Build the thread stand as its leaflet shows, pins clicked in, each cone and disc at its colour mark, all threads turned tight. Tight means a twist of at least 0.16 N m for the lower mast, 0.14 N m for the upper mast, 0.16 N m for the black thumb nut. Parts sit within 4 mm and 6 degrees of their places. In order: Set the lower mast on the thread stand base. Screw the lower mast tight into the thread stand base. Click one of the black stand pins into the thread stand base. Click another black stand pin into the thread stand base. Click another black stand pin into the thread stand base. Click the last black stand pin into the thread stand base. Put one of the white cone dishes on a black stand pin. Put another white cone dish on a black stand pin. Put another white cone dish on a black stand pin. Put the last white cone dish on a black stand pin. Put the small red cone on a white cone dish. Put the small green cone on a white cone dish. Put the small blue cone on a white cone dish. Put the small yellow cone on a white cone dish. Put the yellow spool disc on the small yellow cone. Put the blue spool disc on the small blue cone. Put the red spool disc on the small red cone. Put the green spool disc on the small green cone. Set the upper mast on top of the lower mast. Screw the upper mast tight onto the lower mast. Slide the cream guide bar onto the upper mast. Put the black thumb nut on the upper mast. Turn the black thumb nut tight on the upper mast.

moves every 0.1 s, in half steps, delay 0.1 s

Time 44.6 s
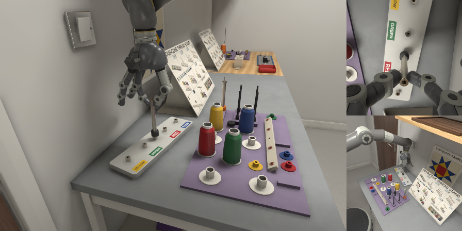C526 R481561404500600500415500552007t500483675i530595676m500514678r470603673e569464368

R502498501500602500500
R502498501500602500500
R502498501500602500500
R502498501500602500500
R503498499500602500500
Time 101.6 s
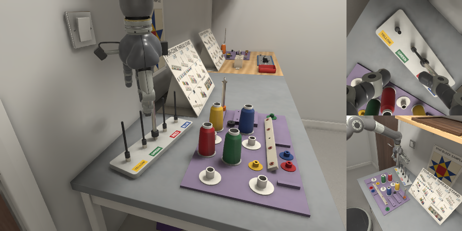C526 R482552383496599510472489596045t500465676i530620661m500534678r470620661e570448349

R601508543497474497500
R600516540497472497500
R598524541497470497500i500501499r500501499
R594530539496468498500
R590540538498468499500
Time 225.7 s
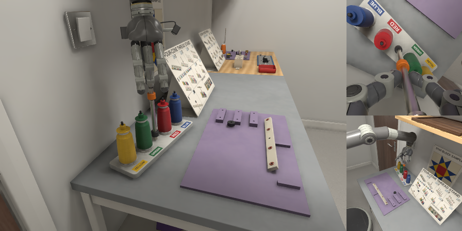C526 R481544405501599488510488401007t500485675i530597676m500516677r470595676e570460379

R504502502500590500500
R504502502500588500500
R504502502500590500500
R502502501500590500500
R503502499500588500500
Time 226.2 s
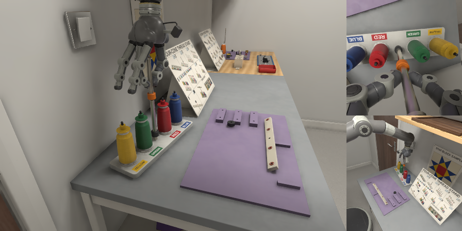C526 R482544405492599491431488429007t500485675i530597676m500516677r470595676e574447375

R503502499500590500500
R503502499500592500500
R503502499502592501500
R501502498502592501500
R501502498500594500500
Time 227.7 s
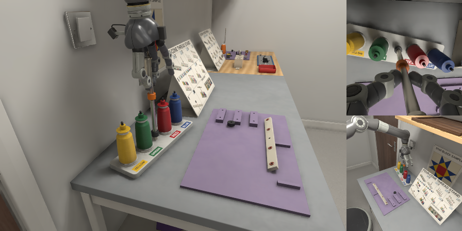C526 R481544404505599511546488588007t500485675i530597676m500515677r470595676e561451348

R498504504500612500500
R498504504498612499500
R498504504498610499500
R499504502498596499500
R500504500498554499500
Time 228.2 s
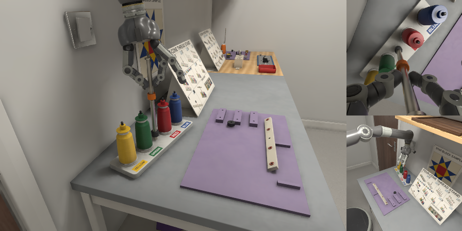C526 R481545404512599501599488503007t500485675i530597676m500516677r470595676e558466355

hold
hold
R500500500500500500500
hold
hold
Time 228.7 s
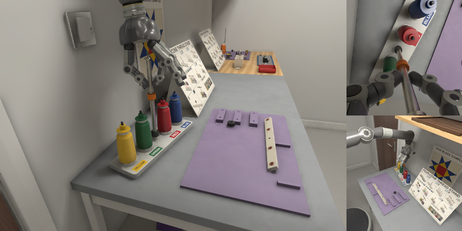C526 R481545404512599499598488487007t500485675i530597676m500516677r470595676e559469357

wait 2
R500502500t500509497i500499500m500486495
R500504500500490500500t500499500i500501500m500499500
R504502502498450504500t500498500i500501500m500501500
R506502502498410506500t500497500m500502500
R504500500499392508500i500499500
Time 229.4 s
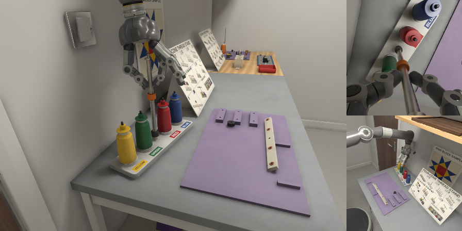C526 R481545405511599500599489504010t500483675i530598676m500517678r470595676e559466356

R503500499497390507500t500498500i500501499r500502499
R503500499495392507500
R502498501496394505500
R502498501494396504500t500500499
R503498499493398501500
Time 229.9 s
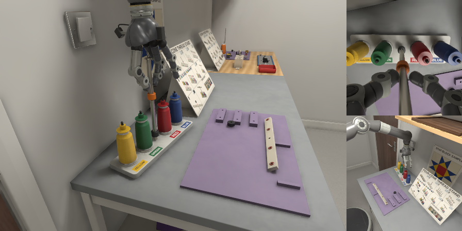C526 R481545405502600503547496588015t500480676i530598675m500518678r470596675e562452353

R501500503496398500500
R499500502497398501500
R500498500498396499500
R500498500500394500500t500501500
R500500500500394500500
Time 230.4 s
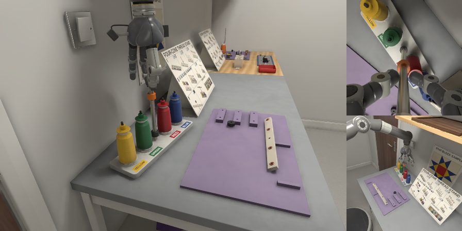C526 R482545405500600500451500587015t500480675i530599675m500518678r470596675e565449359

R502500501500396500500i500502499r500502499
R500500500498396499500
R500500500500398500500
R500500500500400500500t500499500i500504498r500504498
R501500498500400500500i500507496r500508496
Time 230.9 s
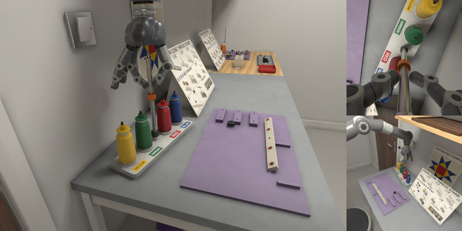C526 R481545405500600500400500505014t500480675i530600674m500518678r470598674e568448364

R500500500500400500500t500499501i500515491m500501500r500513493
R500500500500400500500t500499501i500516489r500514492
R500500500500400500500t500499501i500514490r500513491
R501500498500400500500i500506495r500512492
R500500500500400500500i500509492r500510493
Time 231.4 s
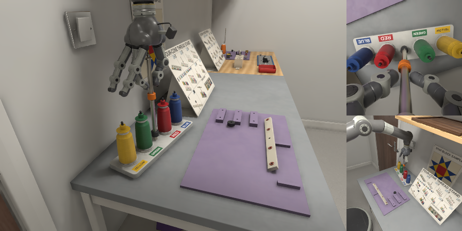C526 R481545405500600500439500420016t500479676i530616664m500519678r470613666e570448369

R500500500500400500500i500505495r500507494
R500500500500400500500i500504496r500503497
R500500500500420500500r500502498
R500500500500460500500r500503497
hold
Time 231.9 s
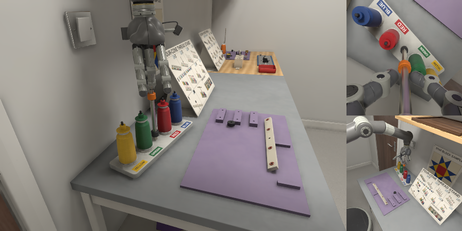C526 R482545405500600500526500403017t500479676i530624657m500519678r470621661e571449373

Rr500505496
hold
Rt500505500m500496500r500504496
R500500500500502500500r500501499
Rt500505500
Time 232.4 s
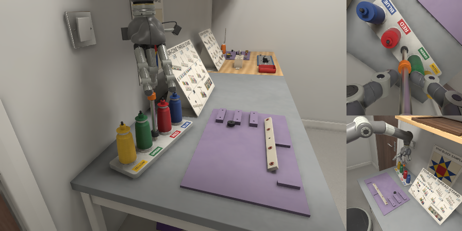C526 R482545405500600500530500405016t500479676i530624657m500519678r470625657e571449373

R500500500500502500500t500505500m500501500
Rt500506498i500498502m500491497r500498502
R501500498500502500500t500512494i500495505m500480491r500494505
R501500498500522500500t500517491i500493506m500470485r500493506
R500500500500562500500i500492506m500472486r500493506
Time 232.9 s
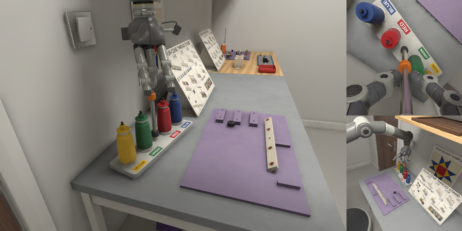C526 R482545405500600500528500404009t500484676i530623658m500516678r470623658e571449373

R500498500500590500500t500518492i500492506r500492506
R500498500500600500500i500492506r500492506
R500498500500600500500i500492505r500492506
R500498500500600500500i500492505r500492505
R500498500500600500500i500492505r500493504
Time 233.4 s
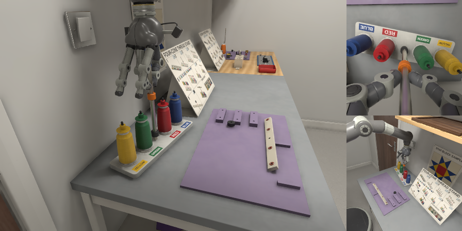C526 R482545405500600500451500413007t500484675i530611668m500515677r470612667e570448370

R500498500500600500500i500492505r500497502
R499498502501600498500i500492505r500495503
R499498502501602498500
R499498502500600500500i500497501r500497501
R499498502502602501500i500499500r500498501
